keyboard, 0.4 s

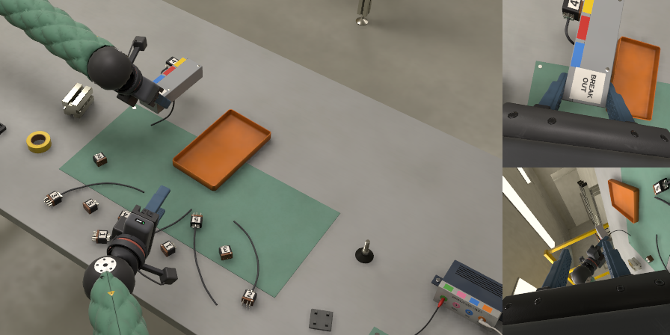R -138 1187 934, 34 13 93, -21 98 -6, 50. L -184 1273 1309, 35 82 45, 80 -1 -60, 56. Camera 1411, 2 76 65, 100 -3 0

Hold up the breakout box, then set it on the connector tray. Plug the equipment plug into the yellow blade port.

L> d26 f4 s18 x10
